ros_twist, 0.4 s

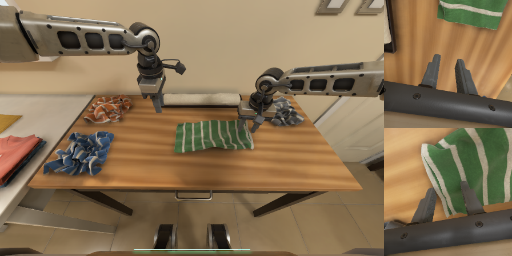R 465 -219 836, -1 1 -100, 11 99 1, 42. L 491 116 932, -1 0 -100, -100 7 1, 26. Base. Head 0 50. Camera 117 0 1253, 65 0 -76, 0 -100 0

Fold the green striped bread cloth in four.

right_twist: {linear: {x: -0.002, y: 0.010, z: -0.050}, angular: {x: 0.01, y: 0.00, z: 0.18}}
right_gripper: {position: 0.042}
left_twist: {linear: {x: 0.000, y: 0.000, z: 0.000}, angular: {x: 0.00, y: 0.00, z: 0.00}}
left_gripper: {position: 0.026}
cmd_vel: {linear: {x: 0.000, y: 0.000}, angular: {z: 0.000}}
head: {pan: 0.00, tilt: 0.00}
